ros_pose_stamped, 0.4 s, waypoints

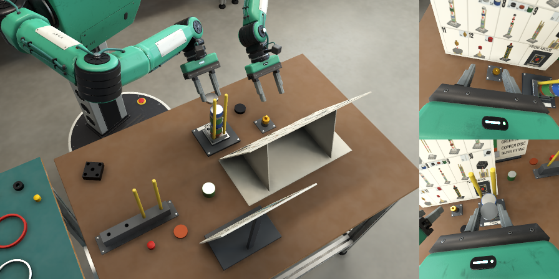R 559 41 181, 66 -25 -71, -34 -94 1, 40. L 678 224 117, 67 -24 -70, -34 -94 0, 64. Camera 1061 -548 1080, -36 42 -83, 76 65 0
right_pose: {position: {x: 0.5594, y: 0.0406, z: 0.1814}, orientation: {x: 0.911, y: -0.158, z: 0.375, w: 0.070}}
right_gripper: {position: 0.0402}
left_pose: {position: {x: 0.6779, y: 0.2237, z: 0.1170}, orientation: {x: 0.909, y: -0.157, z: 0.380, w: 0.067}}
left_gripper: {position: 0.0635}

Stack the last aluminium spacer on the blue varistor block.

right_pose: {position: {x: 0.5734, y: 0.0347, z: 0.1800}, orientation: {x: 0.911, y: -0.158, z: 0.375, w: 0.070}}
right_gripper: {position: 0.0225}
left_pose: {position: {x: 0.6779, y: 0.2233, z: 0.1170}, orientation: {x: 0.910, y: -0.156, z: 0.379, w: 0.064}}
